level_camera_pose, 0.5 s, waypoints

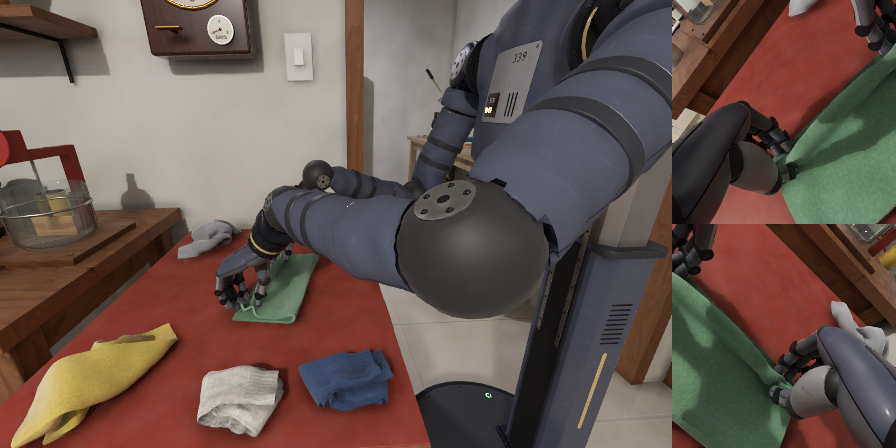R -148 337 681, 0 100 0, -99 0 -10, 12, tips 15 34 124, 21 61 126, 4 62 126, -13 61 121, -28 62 109. L -171 337 502, 0 100 -1, 94 0 -35, 12, tips 16 -34 124, 21 -61 125, 4 -62 125, -12 -61 122, -28 -63 110. Base. Camera 1161, -1 35 94, 100 3 0
R463584420500600500401500490012t500500500i500500500m500500500r500500500l500500500 L457584376500600499594500465012t500500500i500500500m500500500r500500500l500500500 B500500500

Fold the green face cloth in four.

R462584420500600500400500490030t500488501i500510500m500509500r500510500l500511500 L456584376499600500594501465032t499513500i500490500m500490500r500490500l501489500
